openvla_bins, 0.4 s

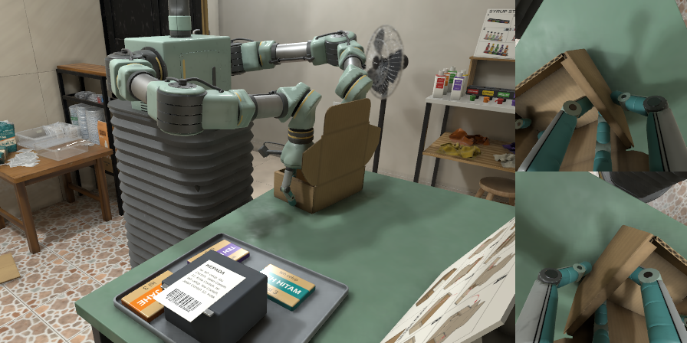R 104 63 992, 2 92 40, 70 -30 65, 32, tips 0 -24 147, 21 12 147, -21 12 147. L 236 7 1094, -3 93 36, 75 -21 62, 8, tips 0 24 144, 6 3 146, -4 3 147. Base. Camera 454, 1 -93 -38

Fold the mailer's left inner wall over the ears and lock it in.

124 76 118 128 128 128 58 128 128 128 128 128 128 128 128 128 128 128 128 128 128 128 38 128 128 128 128 128 128 128 128 128 128 128 128
